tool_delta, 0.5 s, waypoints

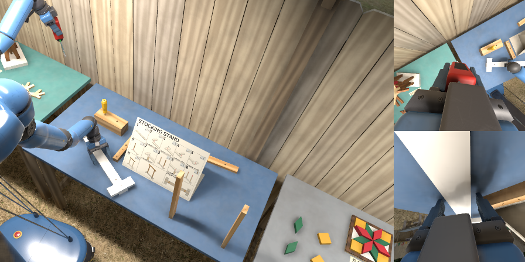R -292 1526 980, 30 87 -40, 80 0 60, 77. L -541 1017 1389, 31 92 24, 42 9 -90, 46. Base. Camera 1544, 12 77 63, 99 -15 0

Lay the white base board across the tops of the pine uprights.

R500500500500500500462 L500500499500500500490 B500500500
